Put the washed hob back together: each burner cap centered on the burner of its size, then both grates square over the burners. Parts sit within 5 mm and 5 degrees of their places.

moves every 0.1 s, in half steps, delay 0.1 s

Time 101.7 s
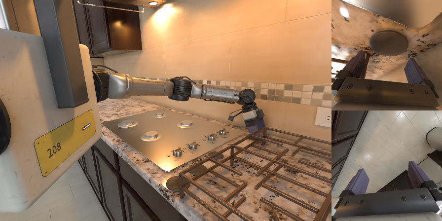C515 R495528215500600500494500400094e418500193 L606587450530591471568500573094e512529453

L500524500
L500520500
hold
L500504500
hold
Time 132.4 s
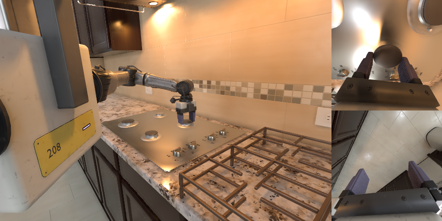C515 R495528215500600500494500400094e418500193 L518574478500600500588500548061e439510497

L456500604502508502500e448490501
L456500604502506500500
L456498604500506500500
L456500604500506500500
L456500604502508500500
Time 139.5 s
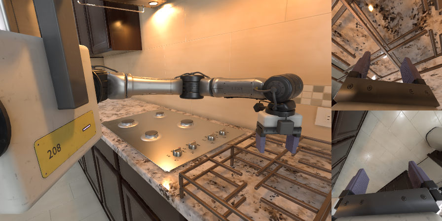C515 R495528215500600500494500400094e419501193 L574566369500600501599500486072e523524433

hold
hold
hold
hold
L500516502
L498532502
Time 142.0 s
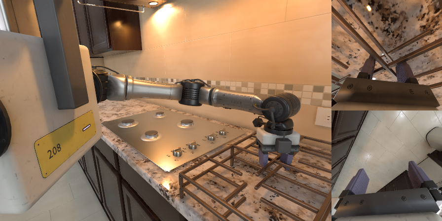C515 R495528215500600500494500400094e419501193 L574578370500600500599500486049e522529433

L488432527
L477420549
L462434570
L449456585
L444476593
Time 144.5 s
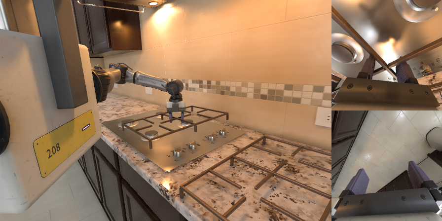C515 R495528215500600500494500400094e418500193 L505576480500600500599500485049e427506497

L473528548
L482526531
L495516516
L500512508
L500506504
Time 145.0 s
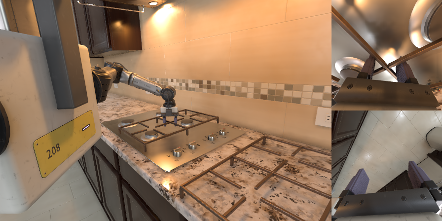C515 R495528215500600500494500400094e418500193 L499585490500600500599500486049e425505496

hold
hold
L500488502
hold
hold
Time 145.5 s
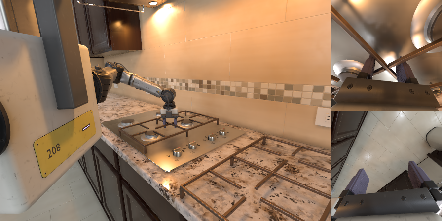C515 R495528215500600500494500400094e418500193 L499586490500600500599500486049e425505496

hold
L504500502500500500521
hold
hold
hold
hold
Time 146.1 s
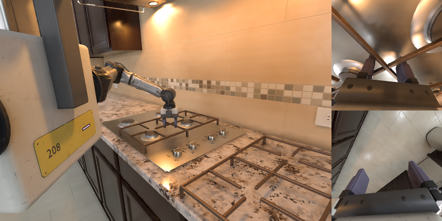C515 R495528215500600500494500400094e418500193 L500586490500600500599500486063e426505496

L498500500
hold
L500486500
L502470498
L507448488
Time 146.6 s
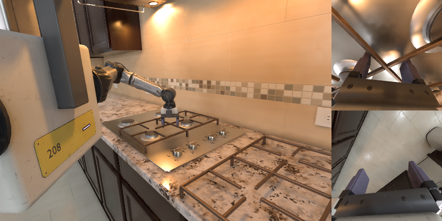C515 R495528215500600500494500400094e418500193 L500584490500600500599500486070e425505496

L516430475
L529428454
L542440432
L553460417
L557478411
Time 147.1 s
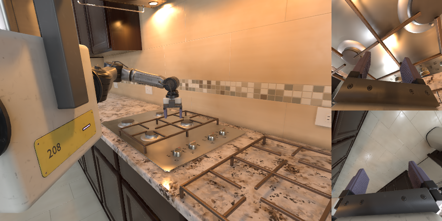C515 R495529215500600500494500400094e418500193 L508567476500600500599500486070e431506497

L560492409
L558498407
L558502407
L560502407
L560502407e601526478
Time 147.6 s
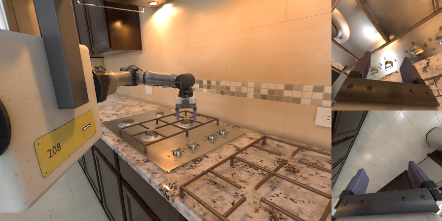C515 R495528215500600500494500400094e418500193 L524566451500600501599500486070e455515495

L560500407e598524472
L560498409e598526464
L558502409e597522458
L558502407e595518452
L560500407e591520445
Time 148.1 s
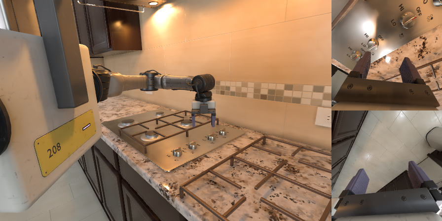C515 R495529215500600500494500400094e419501193 L538566428500600500599500486070e482521484

L560500407
L558502407
L558502409
L558502409
L558502407
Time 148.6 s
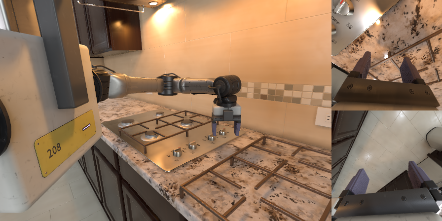C515 R495528216500600500494500400094e418500193 L555566401499600500599501486070e504526464

L558504409
L560508409
L557514411
L551524417
L544534429
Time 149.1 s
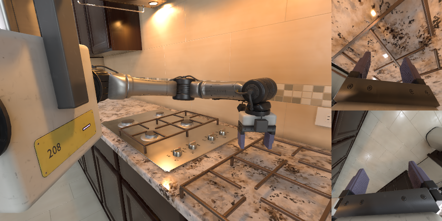C515 R495528215500600500494500400094e418500193 L570570377499600501599501486070e519528440

L531538452
L517536477
L506524494
hold
hold
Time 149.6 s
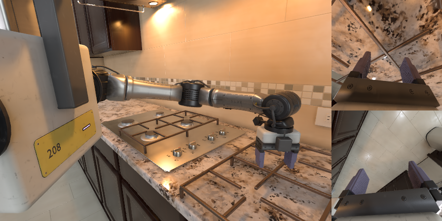C515 R495528215500600500494500400094e418500193 L574577370500600500599500486070e522531432

L500516500
L500532500
L500542500
L500542500
L500534500
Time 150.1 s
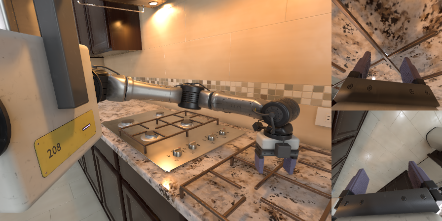C515 R495528215500600500494500400094e418500193 L574583370500600500599500486070e521534431

L500526500
L500514500
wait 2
L500498500500500500460
L500498500500500500460
L500500500500500500460
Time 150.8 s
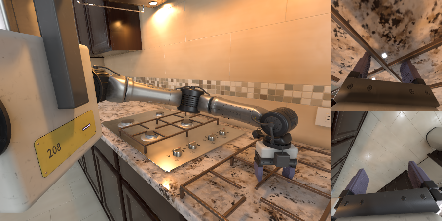C515 R495528215500600500494500400094e418500193 L574588369500600500599500486070e521536431

hold
hold
L500500500500500500460
L500500500500500500460
L500500500500500500490
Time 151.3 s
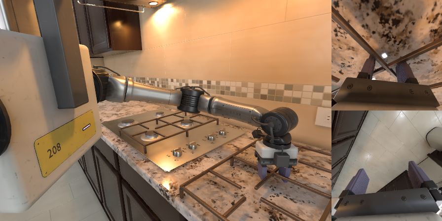C515 R495528215500600500494500400094e418500193 L574588370500600500599500486049e521536431

L500496500500500500490
L500482502500500500490
L496462506
L489436519
L484418537498500498500
L468412562
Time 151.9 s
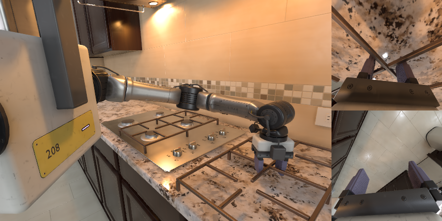C515 R495528215500600500494500400094e418500193 L571579373500600500599500486049e520532437

L451424581
L442448591
L440466593
L438474594
L438478596
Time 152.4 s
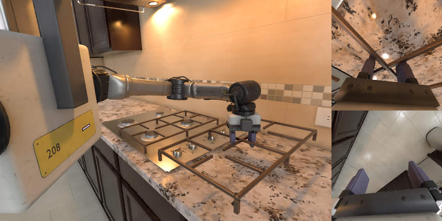C515 R495528215500600500494500400094e418500193 L556569397500600500599499486049e506527462

L438482598
L438484596
L438484596
L438484596
L438482598
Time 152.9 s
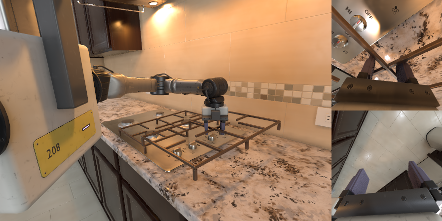C515 R495528215500600500494500400094e418500193 L539568422500600499599500485049e483523483

L438484598
L438484598
L438484598
L436484596
L436484596
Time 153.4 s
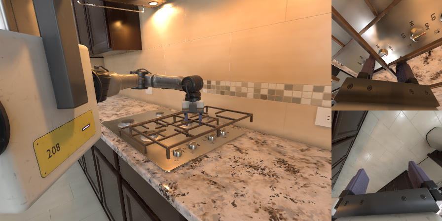C515 R495528215500600500494500400094e418500193 L522567448500600499599500485049e455515495

L438484596
L438486596
L438486598e404470500
L436484598
L436484596
